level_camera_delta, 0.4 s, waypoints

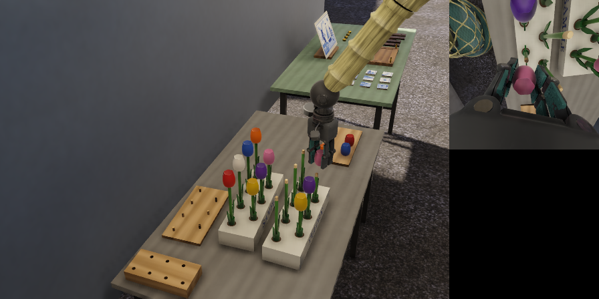R 269 818 1227, 1 100 0, -70 1 71, 36. Base. Camera 1043, -3 53 85, 100 5 0

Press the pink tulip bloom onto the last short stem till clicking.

R500513500500500500490 B500500500
